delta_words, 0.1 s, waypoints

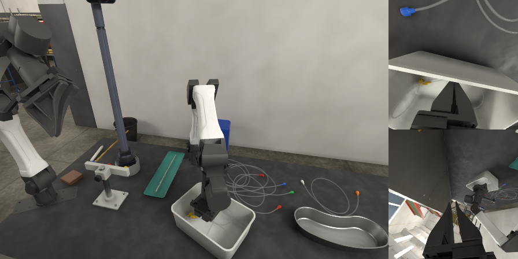R -315 231 406, 60 66 -45, 6 52 85, 11. L 72 572 470, -2 100 -5, 80 -1 -59, 0. Camera 602, 0 49 87, 100 0 0

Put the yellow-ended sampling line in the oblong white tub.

R right 0 tipaway 1 L right 20 down 2 near 27 cw 2
